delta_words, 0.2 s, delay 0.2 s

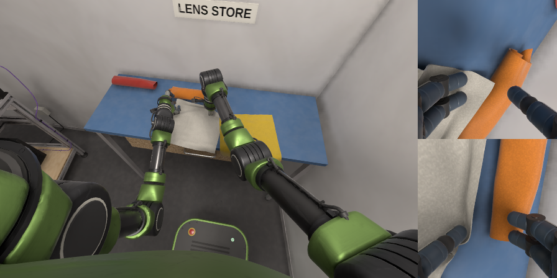R 4 681 622, -4 78 62, -6 -62 78, 44, tips 0 -31 146, 12 30 147, -12 30 147. L -176 681 630, 13 64 76, -28 -71 65, 43, tips 0 31 146, 12 -30 147, -12 -30 147. Base. Camera 1560, 0 86 51, 100 0 0

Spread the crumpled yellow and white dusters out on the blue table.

R right 5 near 2 tipaway 0 open 1t500500500i500500500m500499500 L down 1 tipaway 0 open 3t500500500i500495501m500500500 B500500500
